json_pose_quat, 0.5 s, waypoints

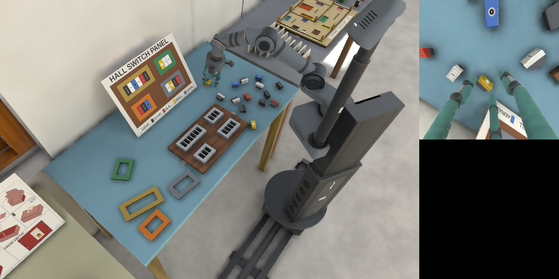R 576 426 990, 18 6 -98, -92 -35 -19, 62. Base. Camera -592 906 2219, 53 -22 -82, -36 -93 1
{"arm": {"position": [0.576, 0.426, 0.990], "rotation": [0.076, -0.819, 0.565, -0.057], "gripper": 0.062}, "base": [0.000, 0.000, 0.000]}

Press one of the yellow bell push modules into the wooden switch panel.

{"arm": {"position": [0.575, 0.427, 0.978], "rotation": [0.081, -0.819, 0.566, -0.056]}}
